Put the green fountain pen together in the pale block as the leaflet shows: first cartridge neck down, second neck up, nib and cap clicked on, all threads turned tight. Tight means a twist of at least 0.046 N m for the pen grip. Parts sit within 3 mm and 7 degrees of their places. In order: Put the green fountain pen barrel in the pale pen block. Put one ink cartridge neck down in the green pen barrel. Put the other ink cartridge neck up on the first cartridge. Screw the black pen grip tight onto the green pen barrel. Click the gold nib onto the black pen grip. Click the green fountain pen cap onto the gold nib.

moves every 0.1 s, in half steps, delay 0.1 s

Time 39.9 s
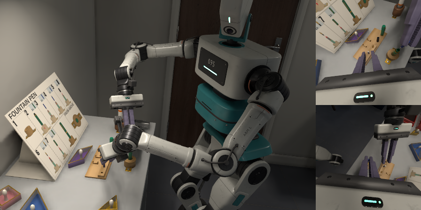C527 R490667492519577439405499469006e490613607 L467684479463577552582500557022e565646437

R500504500
R500500500500500500500
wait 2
R500502500 L498502501
R500506500 L497504502
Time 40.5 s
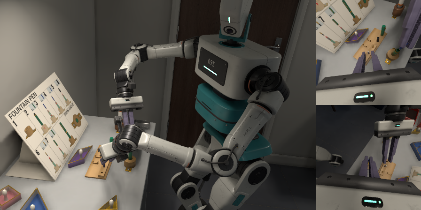C527 R490668492519576439405500470006e490614607 L467684479463577552582500557022e565646437

R500510500 L496508505
R501512502500500503500 L496508505
R501512502 L496508505
R500512500 L497508507
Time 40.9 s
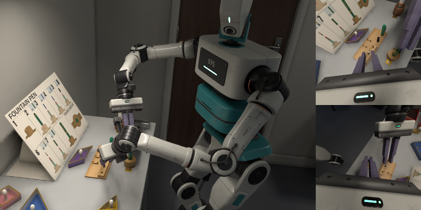C527 R490670492519576438405499470006e490615607 L466685480463577552582500557022e564647438

R500512500 L497508507
R500512500 L496510505
R500510500 L496510505
R500510500 L496508505
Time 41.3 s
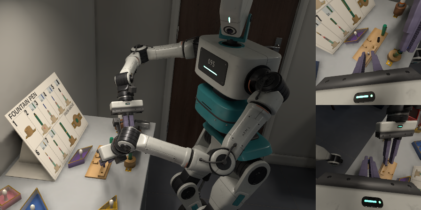C527 R490673492519577438405499470006e491616607 L465686481463577552582500557022e564647439

R500510500 L496508505
R500510500 L496508505
R500508500500500500516 L496508505
L496508505
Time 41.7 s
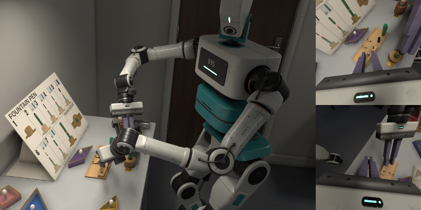C527 R490675492519577438405499470006e491617607 L464689483463577552582500557022e563647440

L496506505502500499500
hold
hold
R500500500
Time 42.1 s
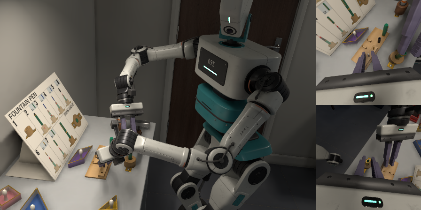C527 R490676492519577438405499470022e491617607 L464690483464577552582500557022e562647441

L502500499500500500485
hold
hold
hold
hold
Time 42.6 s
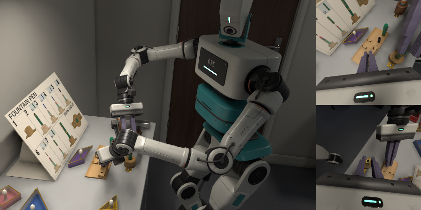C527 R490676492519577438405499470022e491617607 L464690483464577552582500557006e562647441

L500500500500500500497
hold
hold
L500500500500500500506
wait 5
R500490503 L500490500
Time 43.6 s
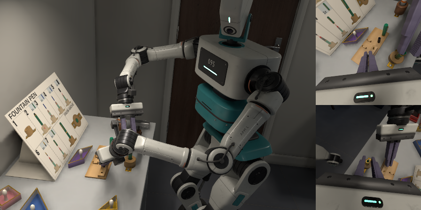C527 R490676492519577438405499470022e491617607 L464690483464577552582500557006e562647441

R497480507 L500478500
R494470512504494502500 L501470502
R489472515507484507504 L506468501
R481486515514468512500 L519462496
